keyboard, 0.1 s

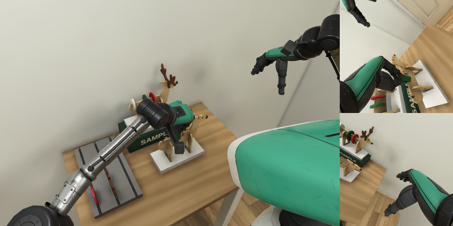R 315 411 594, 0 100 0, -43 0 90, 96, tips 15 -12 123, 21 106 124, 4 106 125, -13 107 122, -28 104 102. L 39 554 520, -11 92 38, -84 11 -53, 2, tips 16 -36 124, 25 -52 126, 6 -54 125, -10 -42 57, -22 -41 53. Base. Camera 730, 1 68 73, 100 -2 0

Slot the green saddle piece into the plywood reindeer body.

L> f2 x1
